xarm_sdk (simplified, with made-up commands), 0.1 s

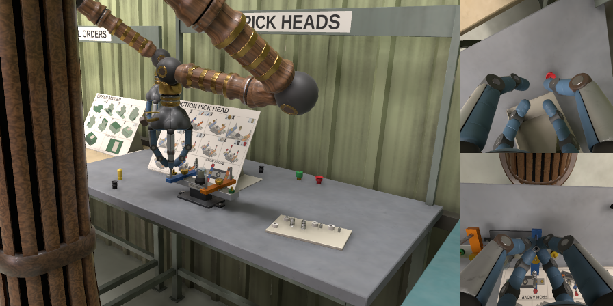R 359 -4 129, 0 0 -100, 69 73 0, 10, tips 0 -15 179, 14 0 179, 0 14 179, -14 0 179. L 686 396 139, 0 0 -100, 93 36 0, 42, tips 0 31 179, 31 0 178, 0 -30 179, -30 0 179. Base. Camera -524 -940 507, 76 60 -26, 63 -78 3
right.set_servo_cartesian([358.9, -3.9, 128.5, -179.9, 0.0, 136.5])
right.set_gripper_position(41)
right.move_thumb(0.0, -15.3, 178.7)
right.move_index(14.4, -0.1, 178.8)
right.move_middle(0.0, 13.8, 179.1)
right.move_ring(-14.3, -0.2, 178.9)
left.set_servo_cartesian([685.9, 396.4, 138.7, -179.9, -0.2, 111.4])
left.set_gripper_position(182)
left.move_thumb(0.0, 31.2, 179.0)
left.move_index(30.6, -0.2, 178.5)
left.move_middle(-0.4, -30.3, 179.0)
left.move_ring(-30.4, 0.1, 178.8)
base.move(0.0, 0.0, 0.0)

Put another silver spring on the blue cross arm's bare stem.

right.set_servo_cartesian([358.3, -4.3, 115.0, -180.0, 0.0, 136.5])
right.set_gripper_position(0)
right.move_thumb(0.0, -11.3, 176.2)
right.move_index(8.3, -0.7, 175.7)
right.move_middle(0.0, 8.7, 176.7)
right.move_ring(-7.4, -0.1, 175.8)
left.set_servo_cartesian([685.9, 396.5, 138.5, -180.0, -0.3, 111.4])
left.move_thumb(0.0, 31.6, 179.0)
left.move_index(31.0, -0.8, 178.7)
left.move_middle(-0.8, -30.7, 179.1)
left.move_ring(-30.4, -0.1, 179.2)
base.move(0.1, 0.0, 0.0)
